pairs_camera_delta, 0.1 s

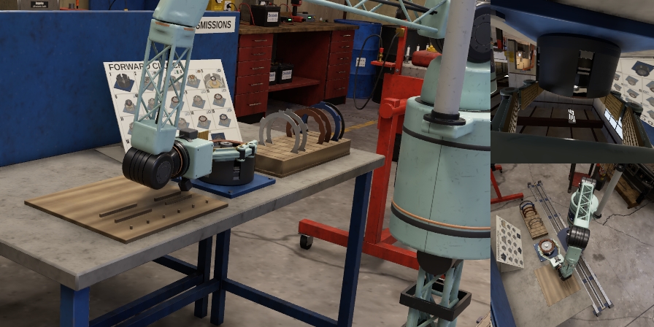R -45 -57 1825, 50 -19 84, -86 -20 47, 139. Camera 535, 8 -96 -27

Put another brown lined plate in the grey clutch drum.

position x=+0 y=+0 z=+0 rotation rx=-0.1 ry=+0.0 rz=+0.0 grip=+9
